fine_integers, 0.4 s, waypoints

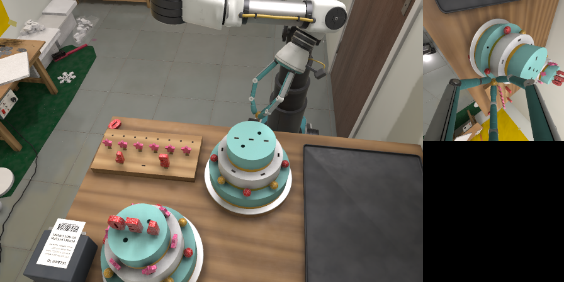R 430 -81 979, 50 -36 -78, 58 -53 62, 13, tips 0 -12 199, 11 6 198, -11 6 199. Base. Camera 1036 -24 1638, -58 -20 -79, -27 96 -4
42985,-8130,97862,23016,10463,4400,1275,0,-1243,19862,1145,631,19850,-1105,650,19930,0,0,0

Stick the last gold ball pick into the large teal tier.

45742,-1281,95956,21022,11194,4064,34,0,-462,19616,313,117,19509,-55,-26,19535,-24,-32,-5
